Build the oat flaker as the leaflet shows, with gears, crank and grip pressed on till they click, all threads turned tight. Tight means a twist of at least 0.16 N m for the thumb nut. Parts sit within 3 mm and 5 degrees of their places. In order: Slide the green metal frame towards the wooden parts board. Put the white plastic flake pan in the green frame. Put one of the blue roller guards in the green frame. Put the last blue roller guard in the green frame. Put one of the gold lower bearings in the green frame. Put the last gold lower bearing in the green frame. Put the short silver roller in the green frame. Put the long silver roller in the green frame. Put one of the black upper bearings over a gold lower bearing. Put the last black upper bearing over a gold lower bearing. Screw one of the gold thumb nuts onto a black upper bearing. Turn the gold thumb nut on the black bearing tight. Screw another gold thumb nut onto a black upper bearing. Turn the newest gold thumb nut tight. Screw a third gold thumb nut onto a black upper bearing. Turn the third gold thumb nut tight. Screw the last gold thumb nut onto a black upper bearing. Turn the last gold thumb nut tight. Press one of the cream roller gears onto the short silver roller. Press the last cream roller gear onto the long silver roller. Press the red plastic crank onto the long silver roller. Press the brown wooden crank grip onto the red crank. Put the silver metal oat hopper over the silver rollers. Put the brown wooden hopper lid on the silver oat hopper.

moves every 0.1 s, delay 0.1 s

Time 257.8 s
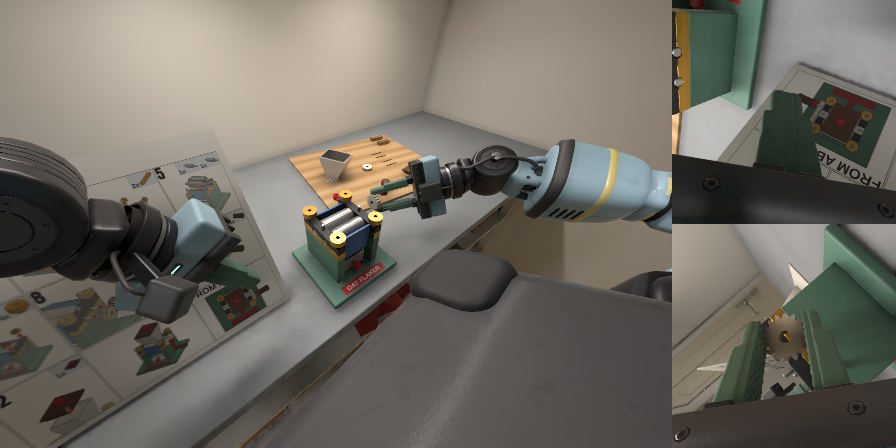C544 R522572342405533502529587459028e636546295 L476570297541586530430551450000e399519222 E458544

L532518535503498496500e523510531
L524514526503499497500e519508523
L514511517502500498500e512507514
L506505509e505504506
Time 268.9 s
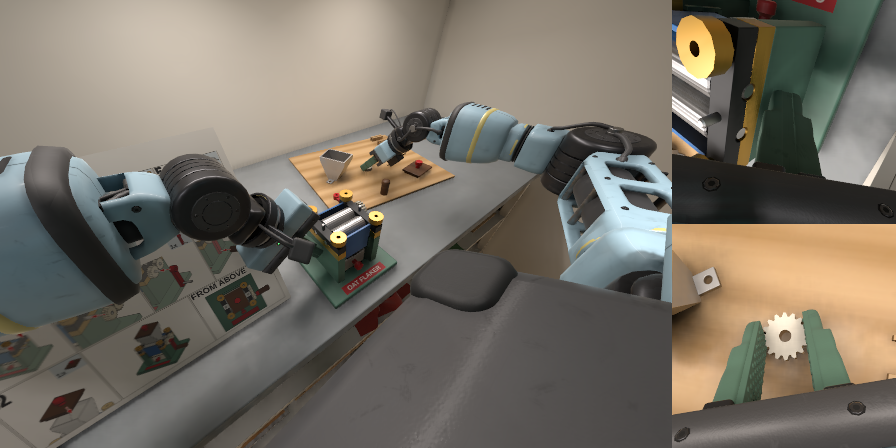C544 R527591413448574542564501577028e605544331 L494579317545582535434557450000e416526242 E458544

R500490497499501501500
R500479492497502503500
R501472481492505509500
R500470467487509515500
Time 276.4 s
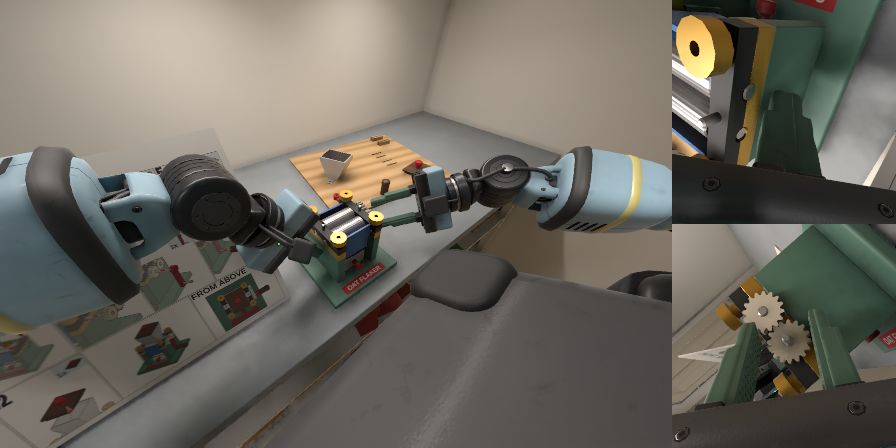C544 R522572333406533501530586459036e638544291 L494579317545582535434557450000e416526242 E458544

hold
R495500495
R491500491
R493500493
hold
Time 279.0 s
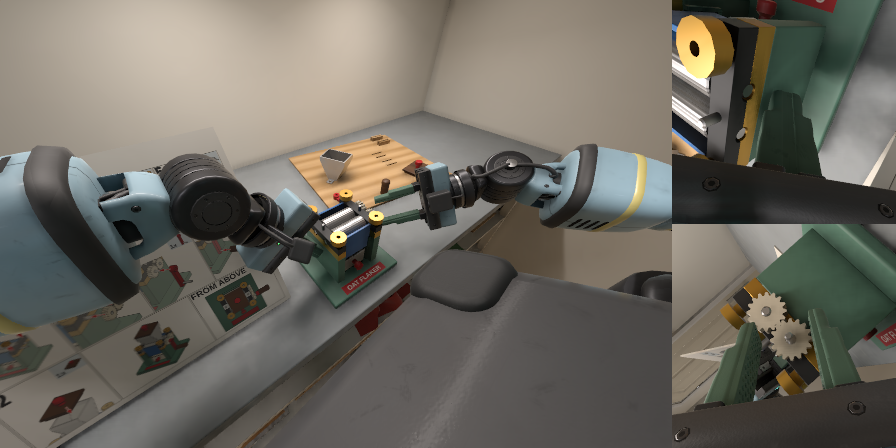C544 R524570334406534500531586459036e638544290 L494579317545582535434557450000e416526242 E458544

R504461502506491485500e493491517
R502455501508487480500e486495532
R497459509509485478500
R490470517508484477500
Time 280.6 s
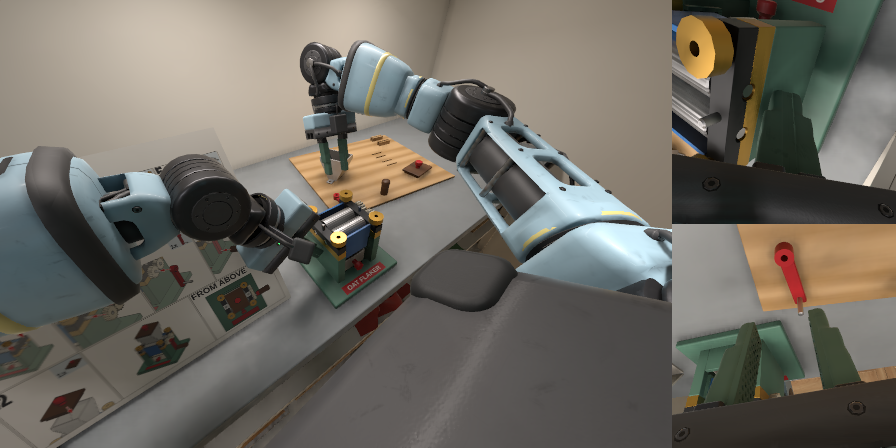C544 R503573373517593467582505557036e557534344 L495579317545582535434557450000e416526242 E458544

R498515508500494495500
R500508504
hold
hold
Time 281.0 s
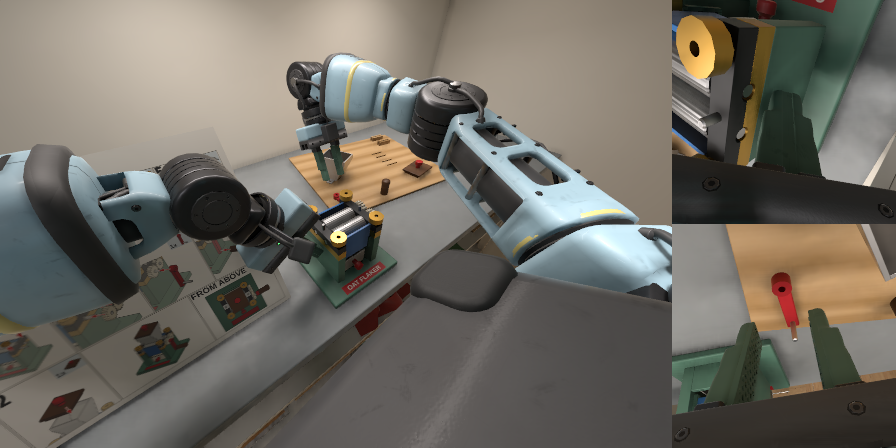C544 R502578376525591468578501563036e546532343 L495578317545582535434557450000e416525242 E458544

hold
R502510498500500500497
R503520496500500500497e510503501
R504526495e510499501
R504526495e510500500
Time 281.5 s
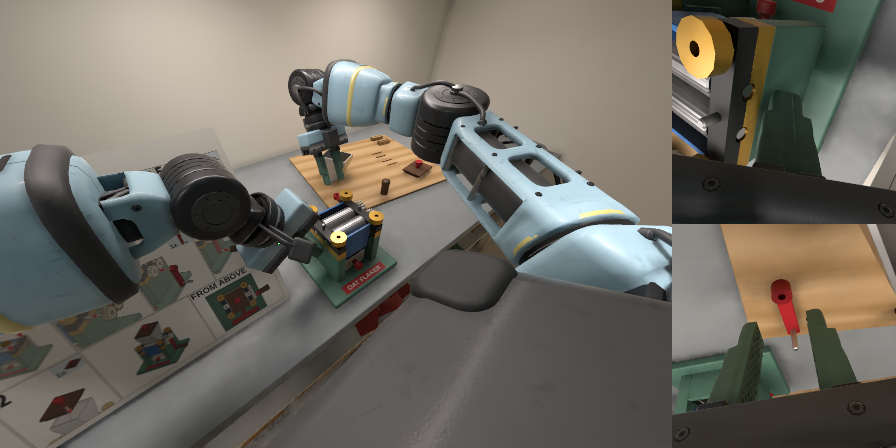C544 R503582375525591468578500563033e548533343 L495579317545582535434557450000e416525242 E458544

R505522496
R503514497
R502508498
R501502500
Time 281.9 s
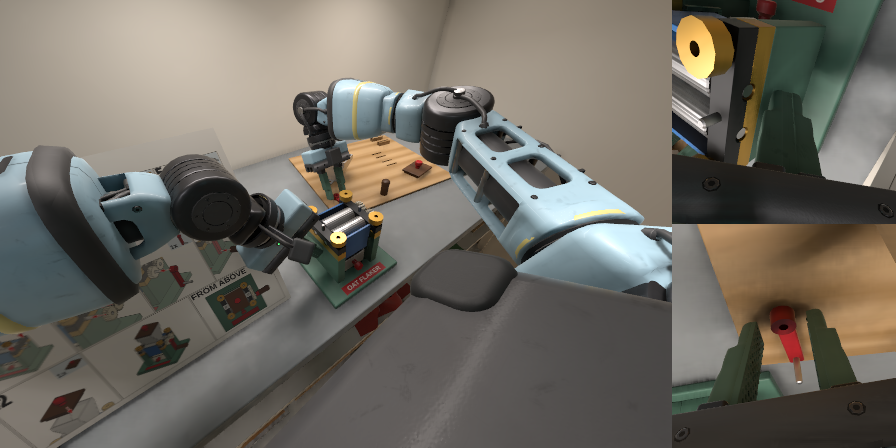C544 R504592373525591468578501563033e551535344 L494579317545582535434557450000e416526242 E458544

hold
R500500501500500501467
hold
hold
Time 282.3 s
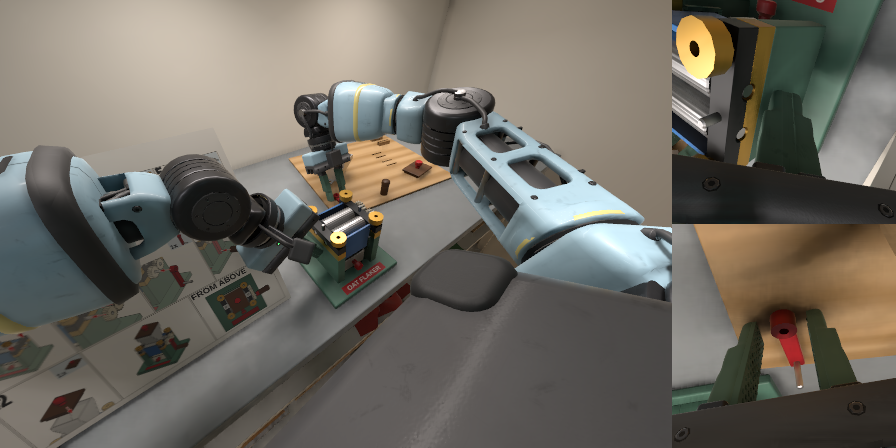C544 R504592373525591468578501563028e552535344 L494579317545582535434557450000e416526242 E458544

hold
hold
hold
R502491497499498502500
R505483493497496505500
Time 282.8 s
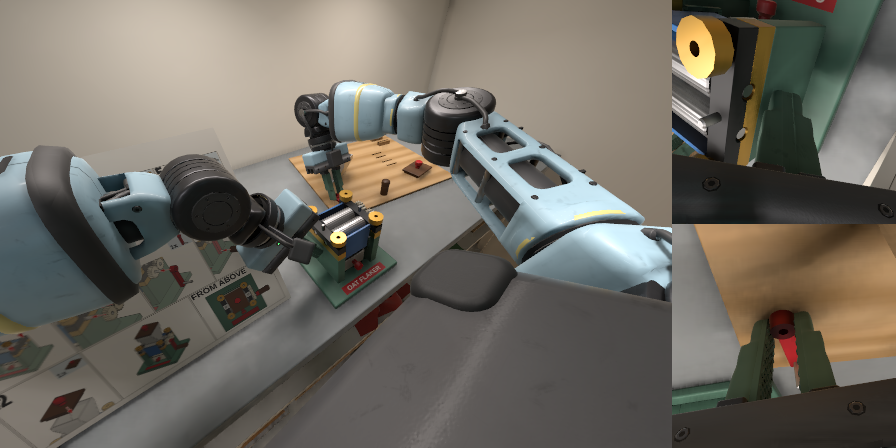C544 R504592372524592468578501563017e552535344 L494579317545582535434557450000e416526242 E458544

R509482487493491514500
R513485480489485522500
R515487477489481528500
R514488477490479531500
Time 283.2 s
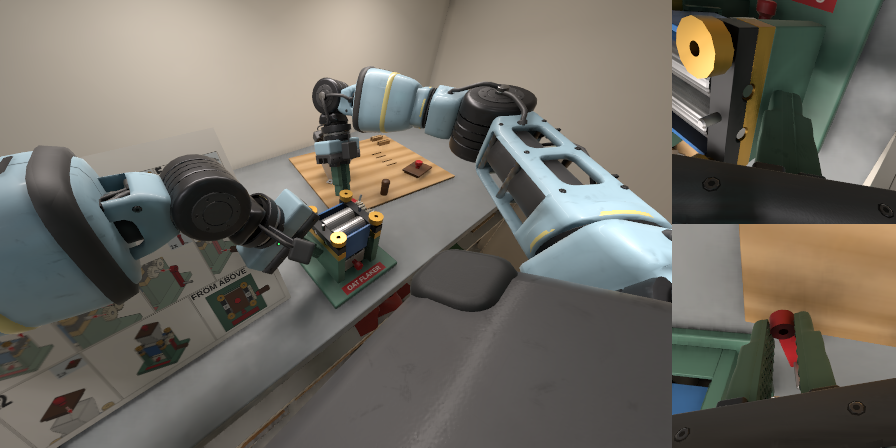C544 R509584365508592461562527574017e565533344 L494579317545582535434557450000e416526242 E458544

R513488478492479533500
R512489479494480533500
R512489480497480534500
R511489481499481535500
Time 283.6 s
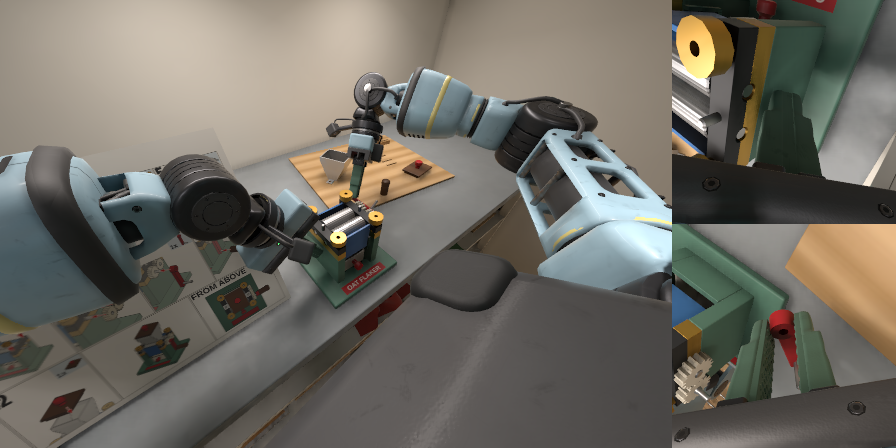C544 R514579355478583449515554583017e587538340 L494579317545582535434557450000e416526242 E458544

R511488481501483536500
R512488481504484536500
R514488480506486536500
R515489479508488536500
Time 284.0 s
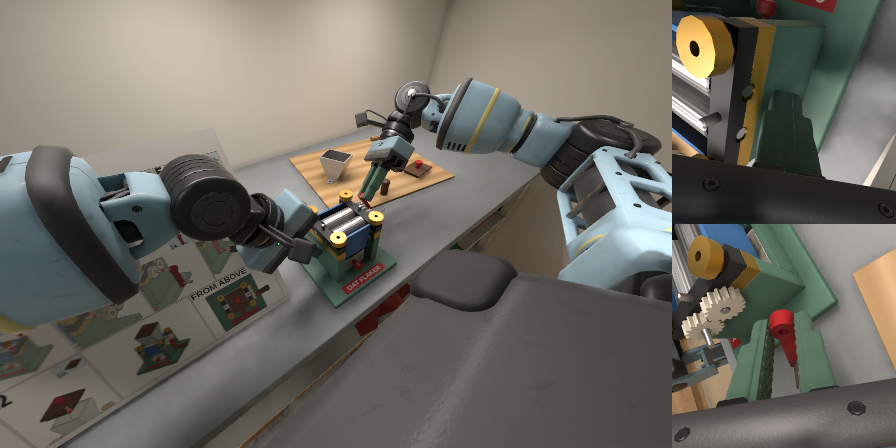C544 R519574347451566444465545583017e605542332 L494579317545582535434557450000e416526242 E458544

R516494479510490534500
R516499480510492531500
R513502483508495524500
R510503488506497515500e515502483 Le500500501
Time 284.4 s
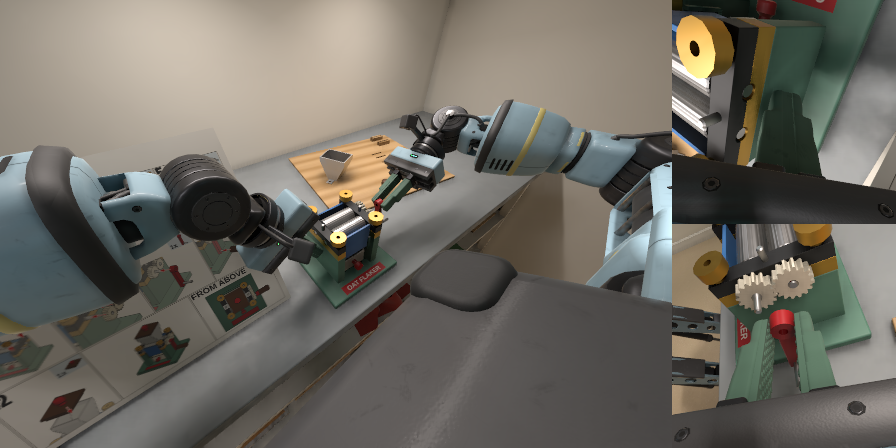C544 R526572338430545444441509580017e620543319 L494579317545582535434557450000e416526242 E458544

R505503494503498507500
hold
hold
R500500500500500500500
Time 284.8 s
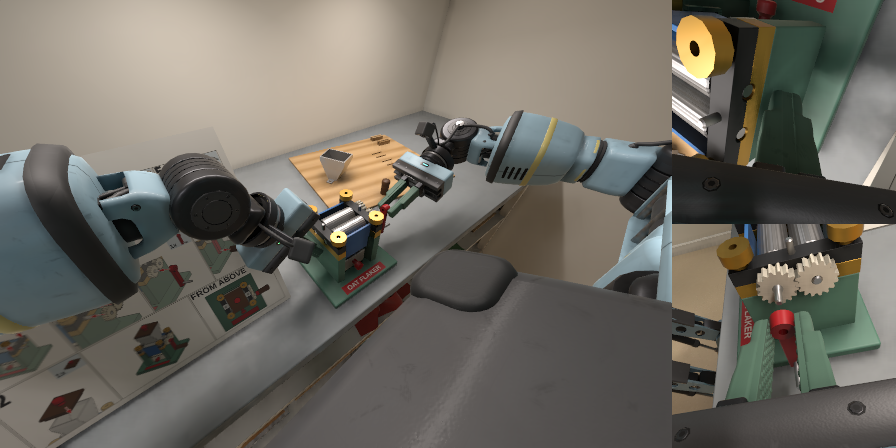C544 R527572335427540444439500579017e624543314 L495578317545582535434557450000e416525242 E458544

hold
R495500496
R490500491
R488500490
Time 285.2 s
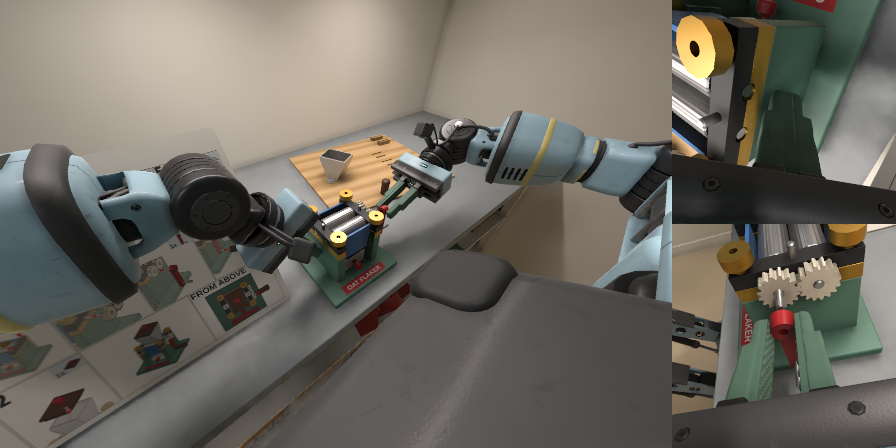C544 R526572333427540444439500579017e624543314 L494578317545582535434557450000e416525242 E458544

R490500492499500500500
R495500496
hold
hold
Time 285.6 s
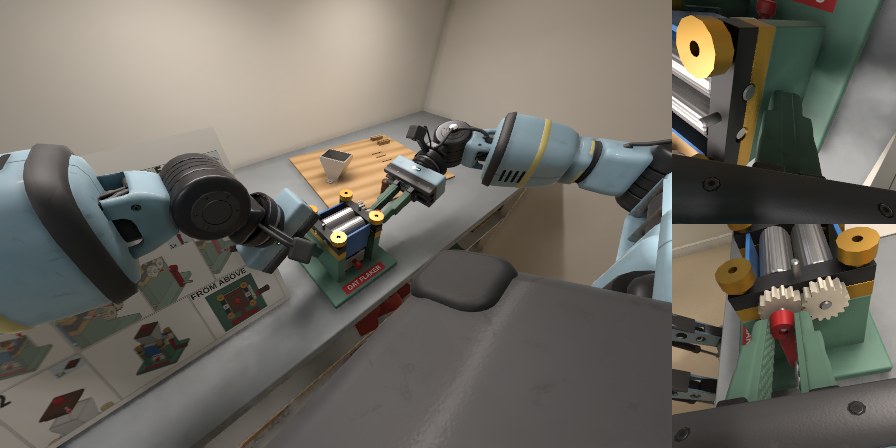C544 R522572331427540444439501579017e624543315 L495578316545582535434557450000e416525242 E458544

R500500500500500500510
R500500500500500500508
hold
hold
R503502503
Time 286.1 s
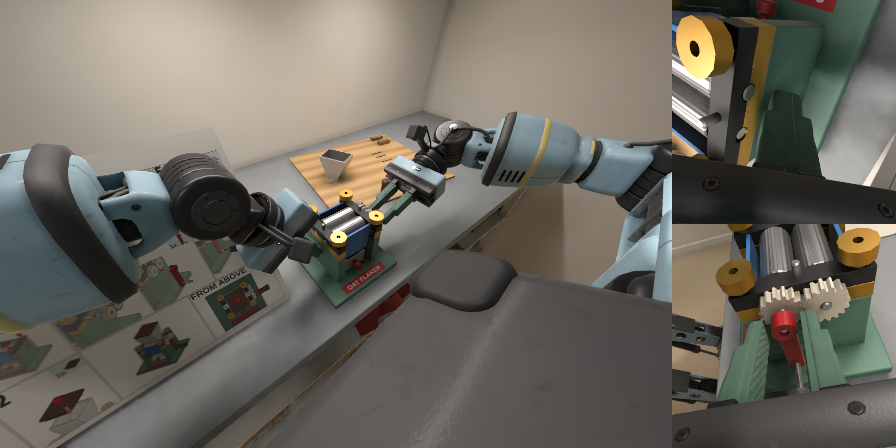C544 R522572331427540444439501579025e624543315 L495578317545582535434557450000e416525242 E458544

R507504506
R509504507
R507502505
R504500503
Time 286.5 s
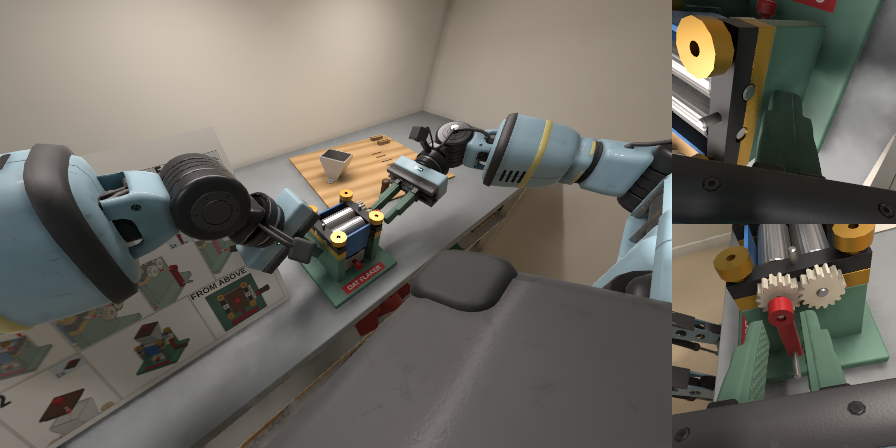C544 R525573332427539444439501579025e624543315 L495578317545582535434557450000e416525242 E458544

hold
hold
R500500500500500500484
hold
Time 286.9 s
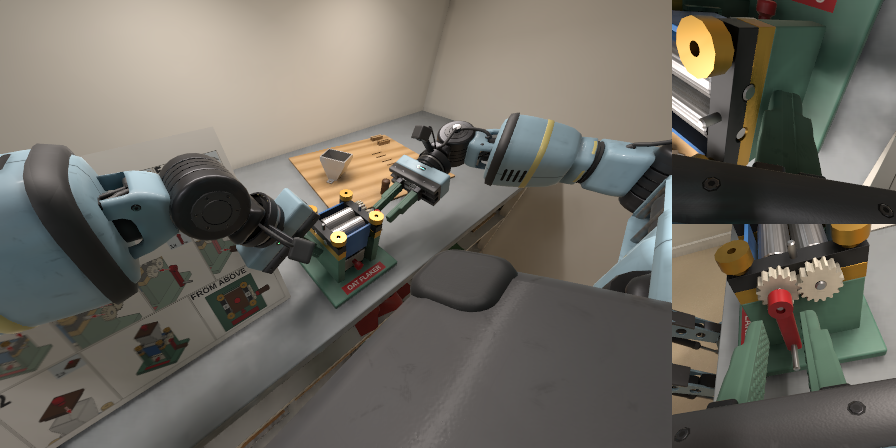C544 R526573333427540444439501579025e624543315 L495578317545582535434557450000e416525242 E458544

hold
hold
hold
R497501498
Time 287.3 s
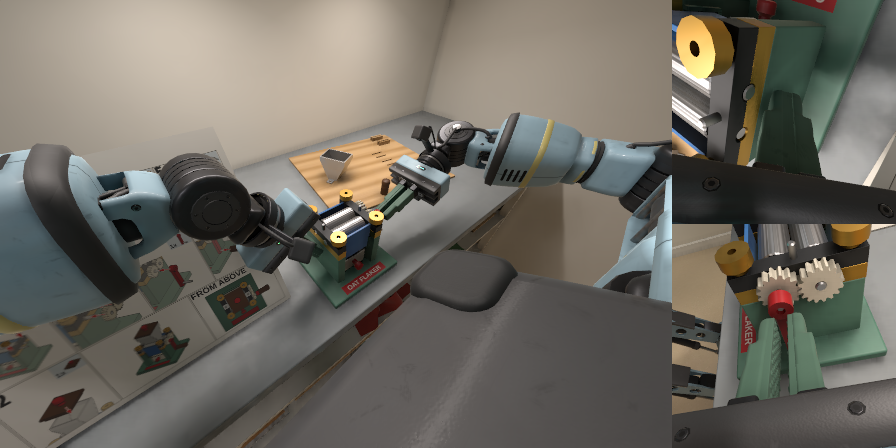C544 R526573333427540444439501579008e624543315 L495578317545582535434557450000e416525242 E458544

R494500496
R492500495
R490500494
R488500491
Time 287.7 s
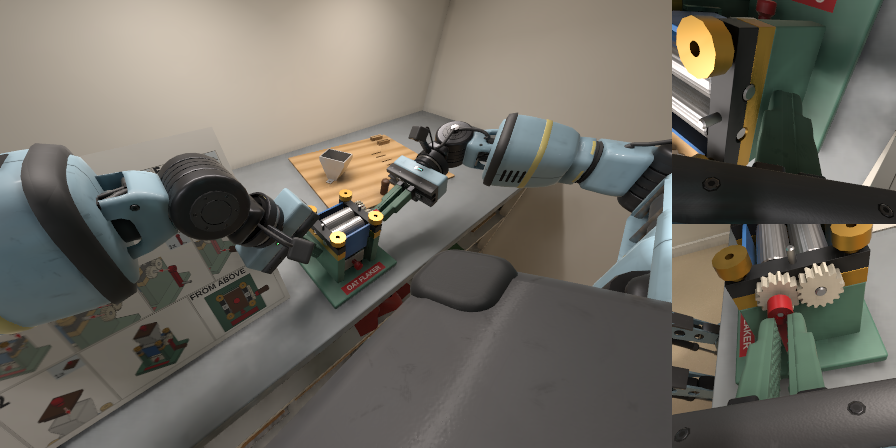C544 R524573332427540444440501580008e623543315 L494578316544583535434556450000e416525242 E458544

R486500489
R486501488
hold
R490501491
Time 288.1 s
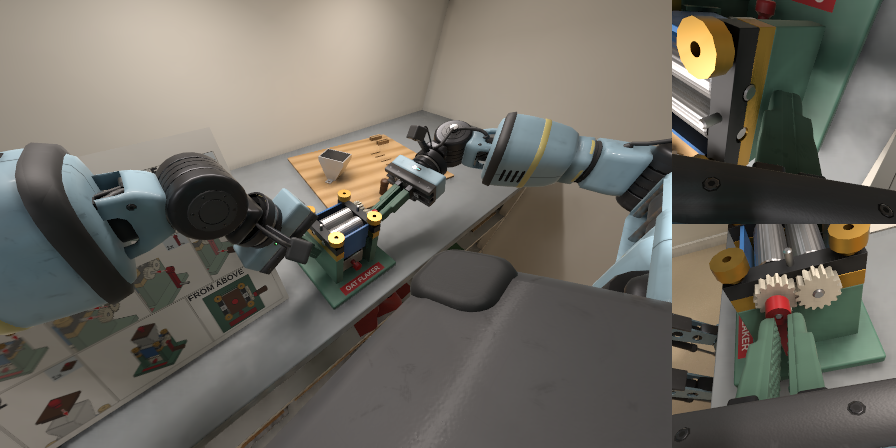C544 R523573332427540445440501580008e623543315 L493578316544583534434556450000e415525242 E458544

R495501494
R500501497
R504501500
R505500502
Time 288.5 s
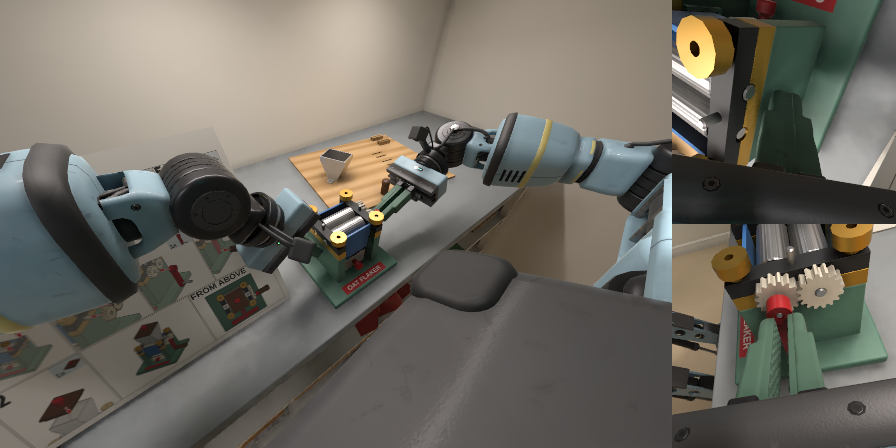C544 R524573332427540444439501579008e624543315 L495578316545582535434557450000e416525242 E458544

R504500503500500500517
hold
R501501501
hold
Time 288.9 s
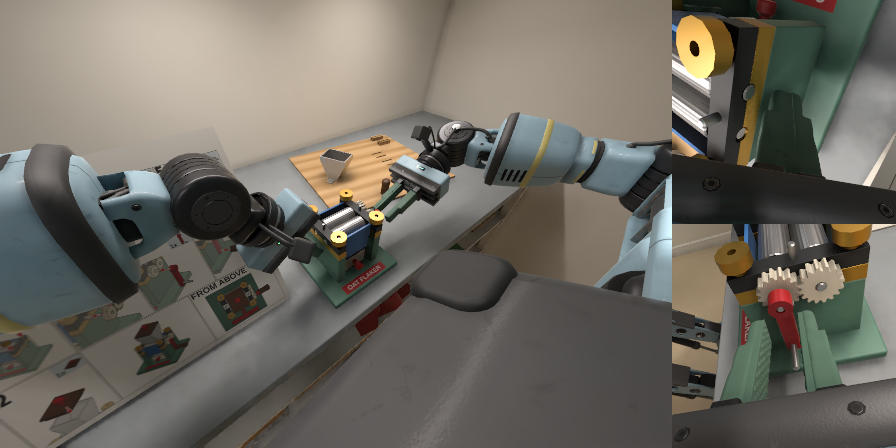C544 R525573333427540444439501579025e624543315 L495578317545582535434557450000e416525242 E458544

hold
hold
R497498498
R493497495
R492498495
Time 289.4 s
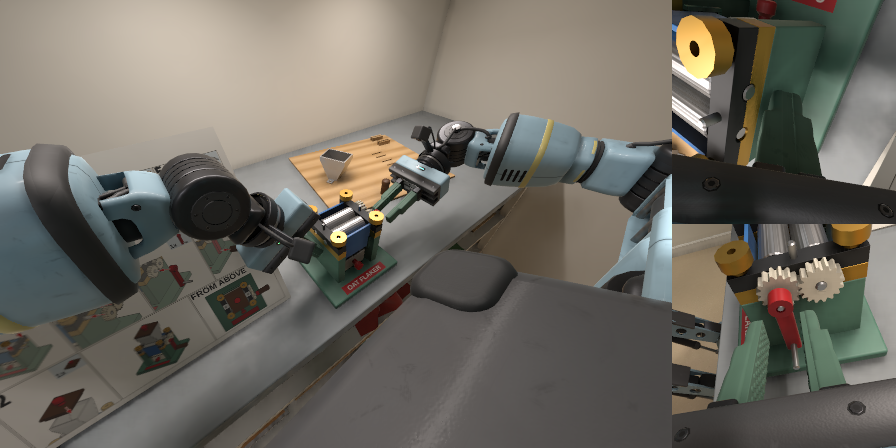C544 R525573333427540444439501579025e624543315 L495578317545582535434557450000e416525242 E458544

R494498496
R497499497
hold
R500500501
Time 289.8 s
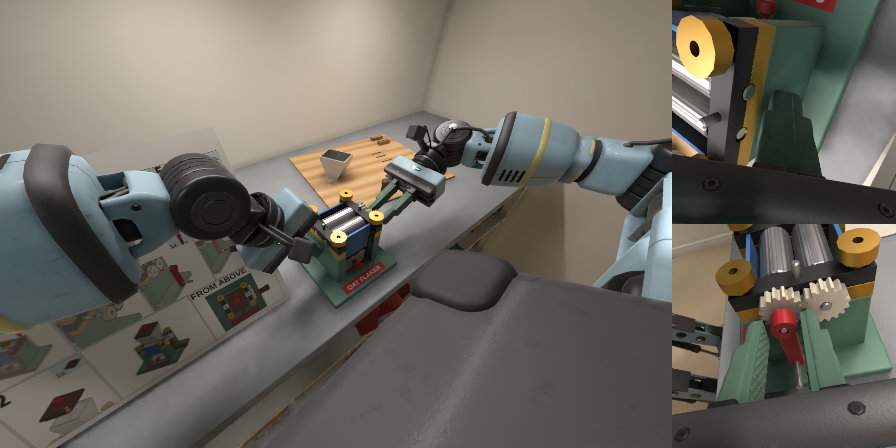C544 R522572330428540444439501579025e623543315 L495578317545582535434557450000e416525242 E458544

R500500501500500500475
hold
hold
hold
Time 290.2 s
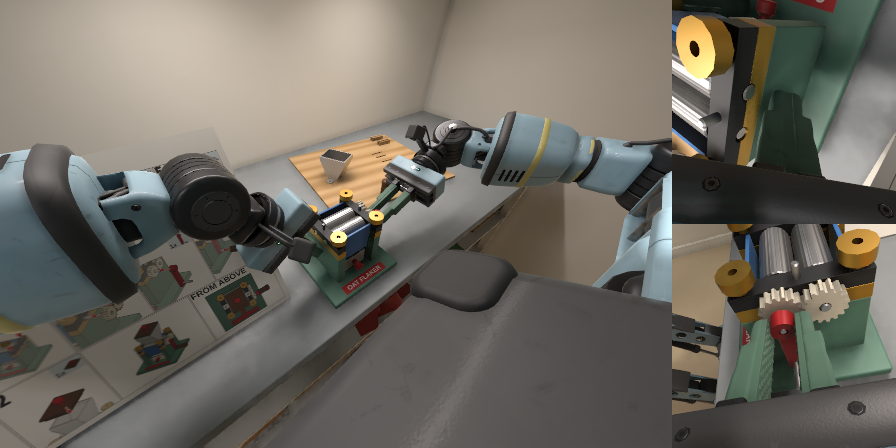C544 R522572331428540444439501579017e623543315 L495578317545582535434557450000e416525242 E458544

hold
R502500502
R503500503
R503500503
R503500503
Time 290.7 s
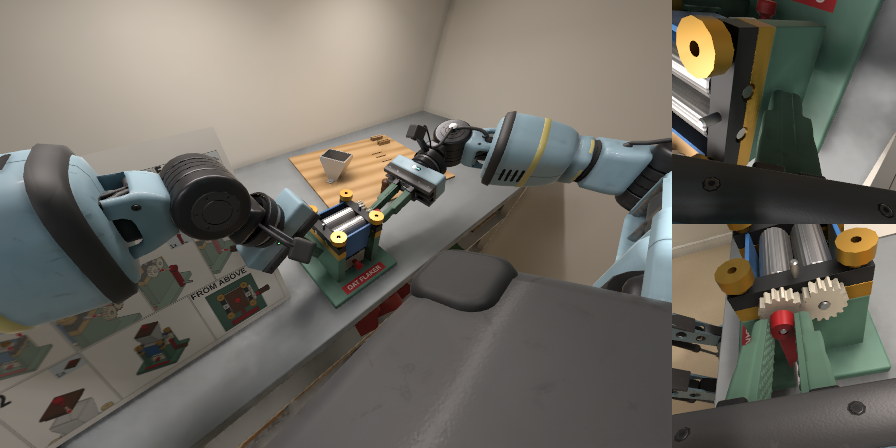C544 R523572331428540444439501579017e623543315 L495578317545582535434557450000e416525242 E458544

hold
hold
R503500503500501500510
hold
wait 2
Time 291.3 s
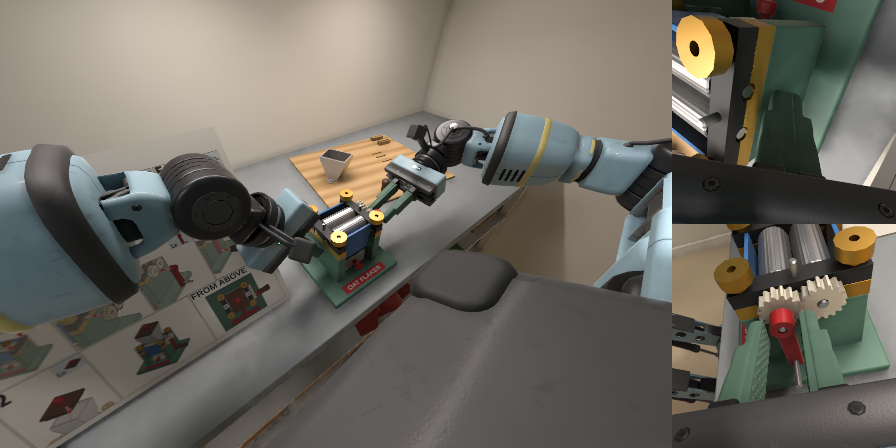C544 R523572332427540444439501579027e624542315 L495578317545582535434557450000e416525242 E458544

hold
hold
R508500506501500500500
R514499513504500501500
R512497518513500503500
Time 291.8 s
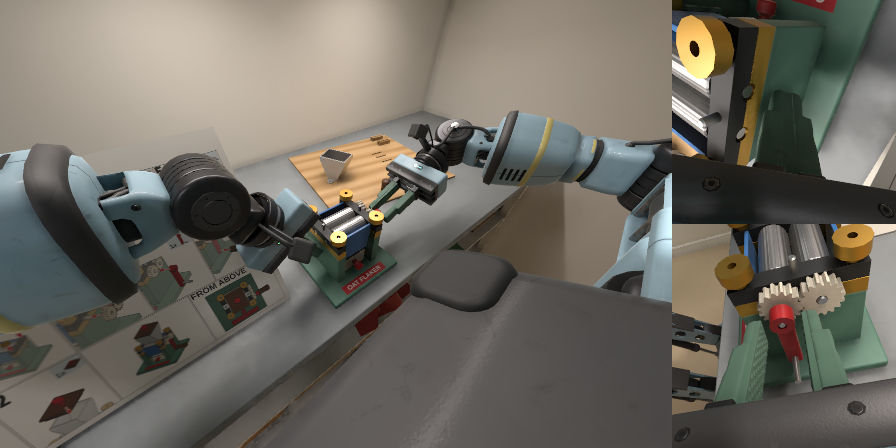C544 R524572333427540444439500579027e624542315 L495578317545582535434557450000e416525242 E458544

R508495519524499506515e507502493
R507496521533497506500e509503491
R507499522537496505500
R506502523539495503500
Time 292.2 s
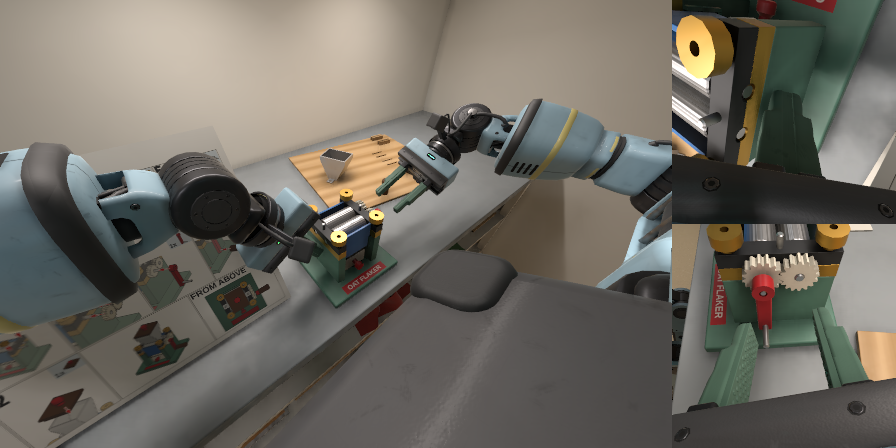C544 R529570341425551458439470573042e627543311 L495578317545582535434557450000e416525242 E458544

R506504522539494501500
R507504521538492498500
R507505521538491496500
R507505521537490493500
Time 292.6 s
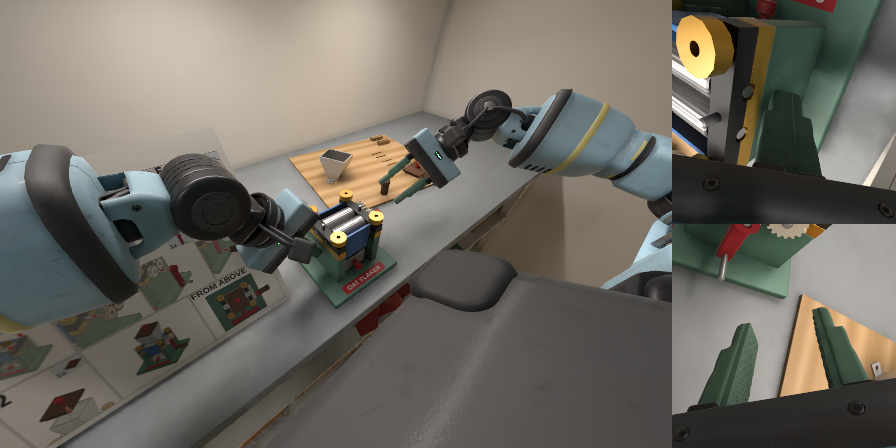C544 R531571350427567487434435538042e629543307 L494579317545582535434557450000e416525242 E458544

R508504520536490491500e504503495
R508504521536489489500
R508505521535489486500
R509506521533489483500
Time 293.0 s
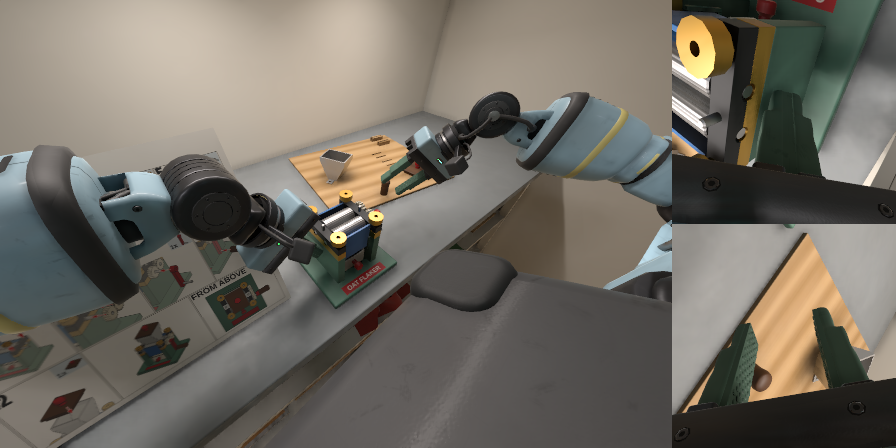C544 R534574359435575516424437488042e631543305 L494579317545582535434557450000e416525242 E458544

R509506521532489482500
R509506521529489481500
R509506520525491481500
R507506516518494485500e497502505
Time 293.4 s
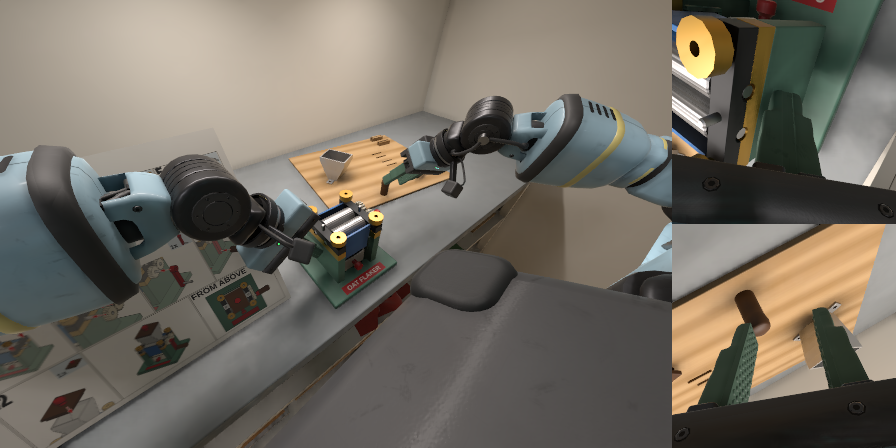C544 R538576368451575544417474451042e631542305 L494579317545582535434557450000e416525242 E458544

R505505511512496489500
R503502507506498495500
hold
hold
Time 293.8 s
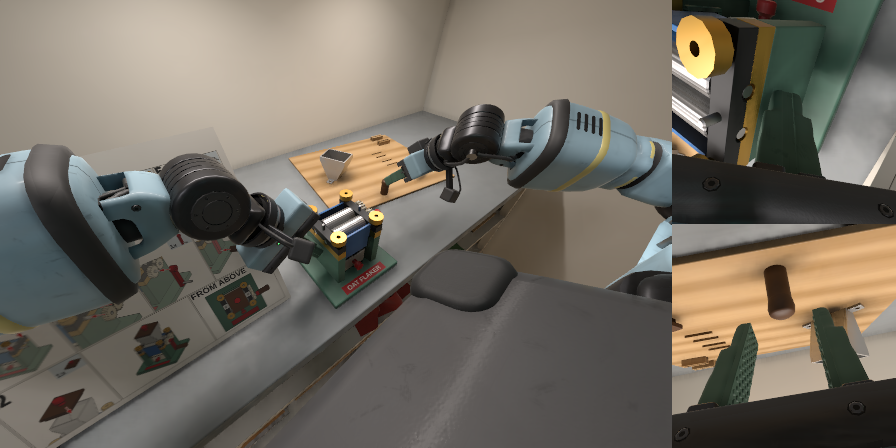C544 R540578373460573555418499442042e630542306 L495579317545582535434557450000e416525242 E458544

R501501500
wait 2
R498510504
R495520508
R493525511
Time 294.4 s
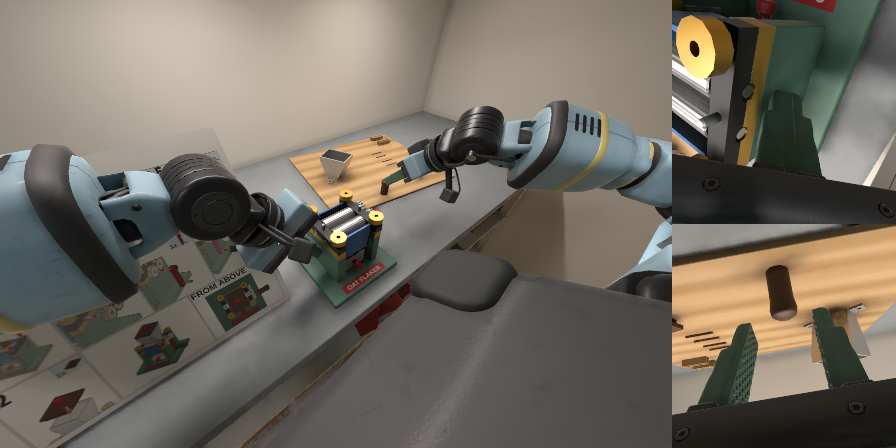C544 R540579374460573555418499442042e630542307 L494579317545582535434557450000e416525242 E458544

R493525511500499500500
R495520509
R497515506
R498507503
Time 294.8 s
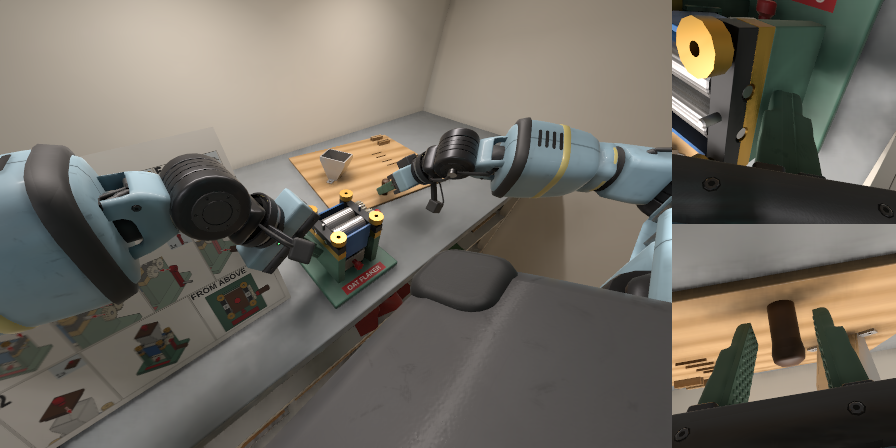C544 R537590378459573555419499442042e627542311 L495579317545582535434557450000e416525242 E458544

hold
hold
R501501500500500500460
R501501500500500500460
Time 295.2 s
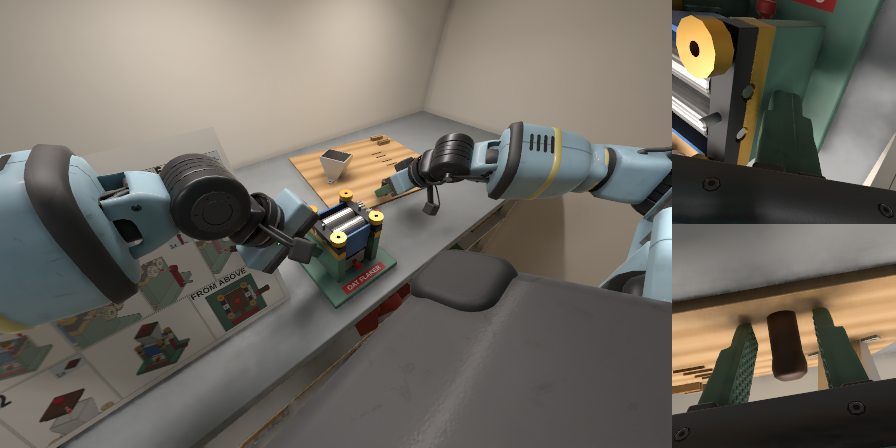C544 R536591379459573555419499442041e626542312 L494579317545582535434557450000e416525242 E458544

R500500500500500500465
hold
hold
hold
R500492498498501501500
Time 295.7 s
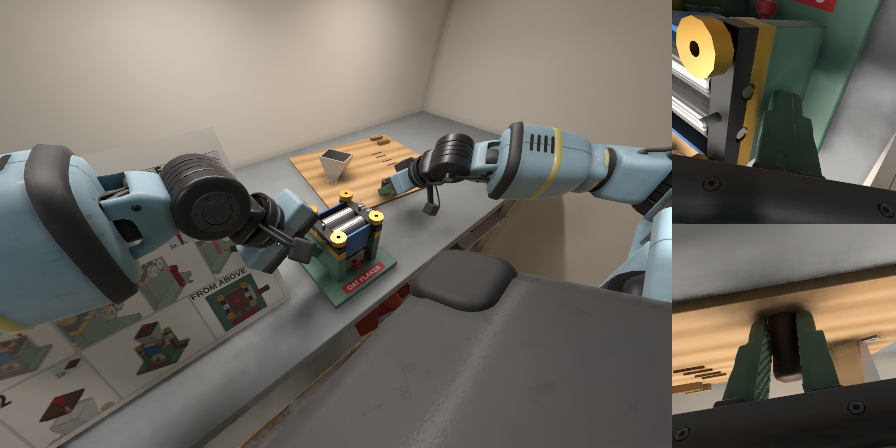C544 R536591379459573555419499442020e626542312 L495579317545582535434557450000e416525242 E458544

R500485495495502504500
R499485487487506509500
R498489480479511514500
R497493477472514516500
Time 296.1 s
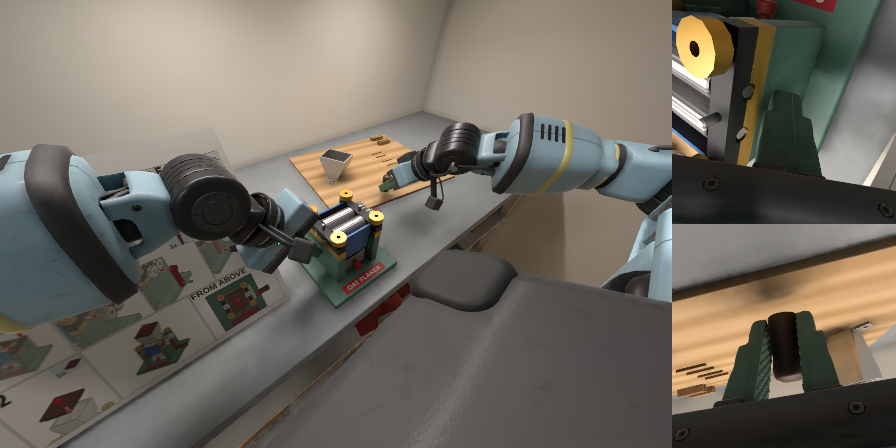C544 R536587376457575550417488446020e627542311 L495579317545582535434557450000e416525242 E458544

R497496476468515516500e502502498
R497497476467516514500e501504499
R496498476466517512500
R497499477466517510500
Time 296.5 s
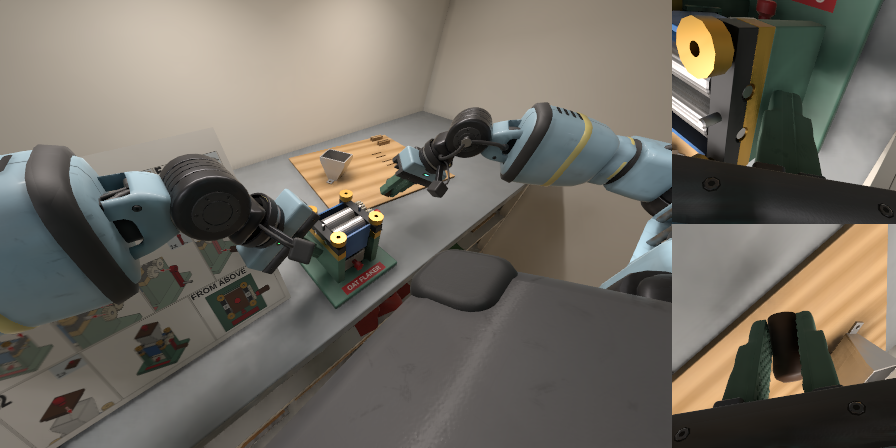C544 R535584365447581524415451481020e628542309 L494579317545582535434557450000e416525242 E458544

R497499477466517507500
R498499477465517504500
R498499476464517502500
R498500476464516499500
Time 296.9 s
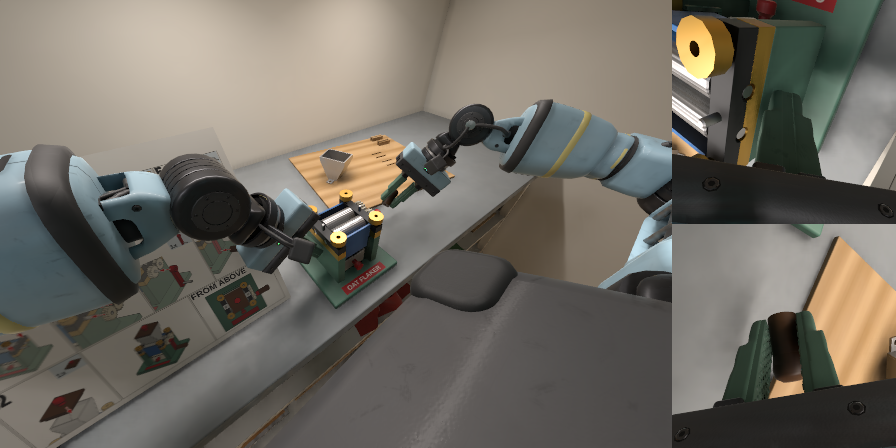C544 R533583355441581496423445532020e627542311 L494579317545582535434557450000e416525242 E458544

R498501475464515497500
R498503476467513495500
R498505478471511494500
R499505483478509495500
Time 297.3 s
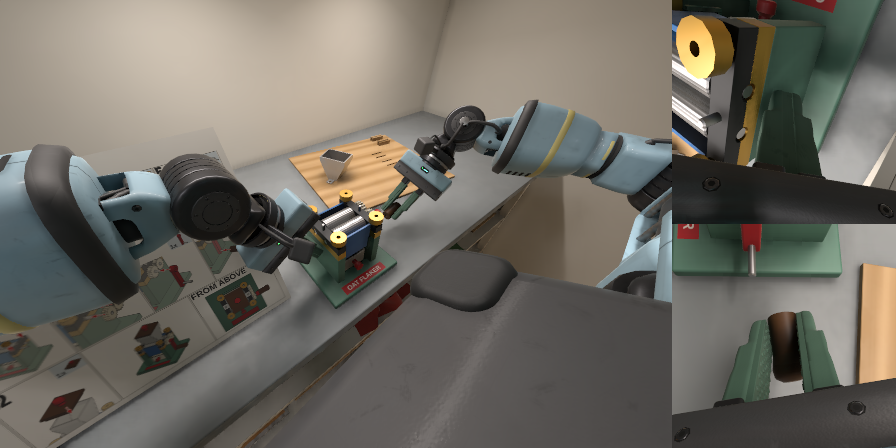C544 R532583344440573468434477571020e625542313 L494579317545582535434557450000e416525242 E458544

R500504488486505496500
R500503493493502498500
hold
hold
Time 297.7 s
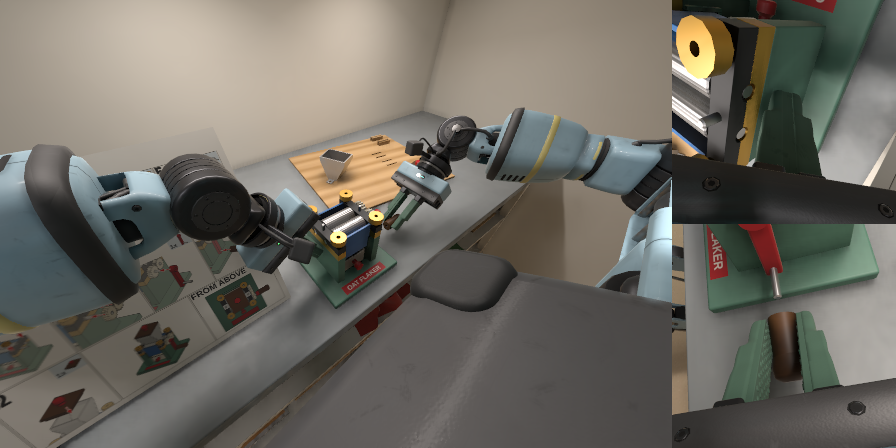C544 R532585338441568456440499580020e624542314 L494579317545582535434557450000e416525242 E458544

R501500501500500500500
R500500500
R495500497
R491500493
R491500493
